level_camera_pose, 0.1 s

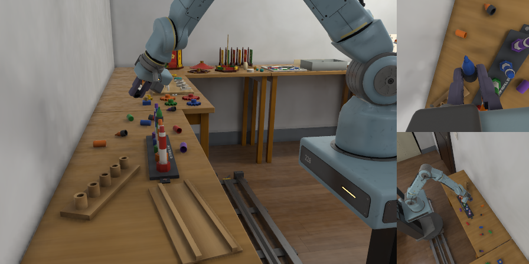R -178 182 940, -55 81 21, 69 30 66, 20. Base. Camera 361, 0 30 95, 100 0 0
R456546485445581521569530566020 B500500500

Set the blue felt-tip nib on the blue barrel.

R460545486434570527556522580000
